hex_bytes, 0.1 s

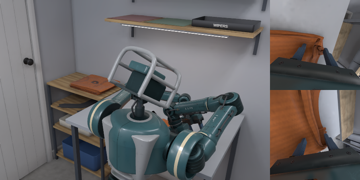R 264 760 1084, 36 88 -30, 69 -47 -56, 60. L 364 760 1214, 40 88 -25, 67 -47 -57, 59. Base. Camera 1601, 1 38 92, 100 -2 0

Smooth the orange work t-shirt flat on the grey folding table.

7FF8228118008008007377F982180F800800800758800800800
